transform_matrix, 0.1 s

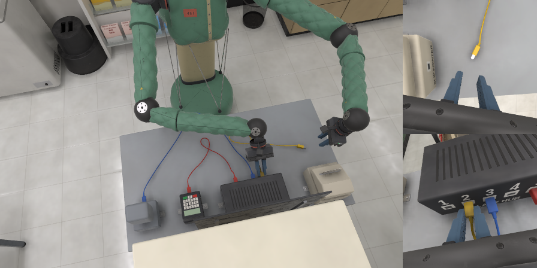R 953 123 910, 72 1 -69, 1 -100 0, 16. L 885 405 972, -7 -25 -97, -97 26 0, 28. Base. Camera 1260 -152 2096, -42 4 -91, 19 98 -5
right matrix: 0.690 0.006 0.724 0.953 0.001 -1.000 0.007 0.123 0.724 -0.004 -0.690 0.910; gripper: 0.016
left matrix: -0.249 -0.966 -0.065 0.885 -0.933 0.257 -0.250 0.405 0.258 -0.001 -0.966 0.972; gripper: 0.028
base: 0.000 0.000 0.000

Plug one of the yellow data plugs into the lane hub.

right matrix: 0.691 0.004 0.723 0.953 0.000 -1.000 0.005 0.123 0.723 -0.003 -0.691 0.909; gripper: 0.027
left matrix: -0.249 -0.966 -0.065 0.885 -0.933 0.257 -0.250 0.405 0.259 -0.001 -0.966 0.972
